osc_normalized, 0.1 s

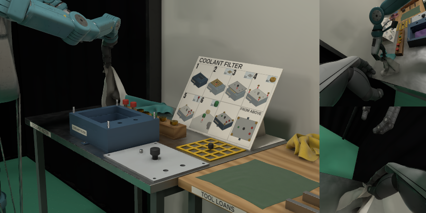R 602 54 204, 2 2 -100, 48 88 2, 0, tips 15 43 122, 21 56 125, 4 55 123. L 528 209 312, -1 -1 -100, -76 65 0, 47, tips 15 -16 124, 21 -78 125, 4 -79 126. Base. Camera -447 -1663 511, 60 76 -24, 79 -62 0

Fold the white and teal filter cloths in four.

[-0.035, -0.014, 0.070, -0.006, 0.000, -0.016, 1.00, 0.000, 0.000, 0.000, 0.000, 0.000, 0.000, 0.000, 0.000, 0.000, -0.040, 0.020, -0.034, -0.080, 0.040, 0.040, 0.01, 0.000, 0.000, 0.000, 0.000, 0.000, 0.000, 0.000, 0.000, 0.000, 0.000, 0.000, 0.000]
